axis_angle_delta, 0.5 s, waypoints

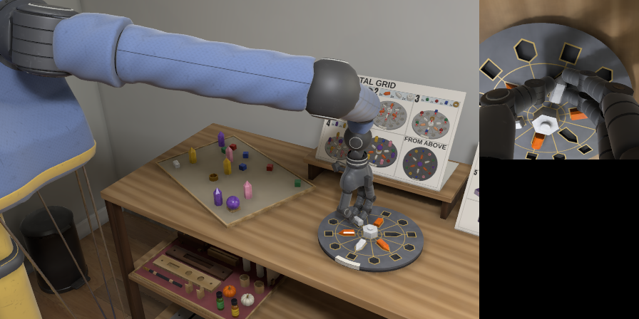R 741 -556 38, 0 -1 -100, 99 -15 0, 9, tips 0 -17 176, 15 13 178, -15 16 178. Base. Camera -411 -1238 981, 62 62 -48, 68 -73 -7

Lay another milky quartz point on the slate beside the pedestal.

position: 0.0 0.0 0.0; gripper: 2.6; thumb: 0.0 -0.9 0.0; index: 0.0 1.0 0.0; middle: 0.0 0.8 0.0
base: 0.0 0.0 0.0
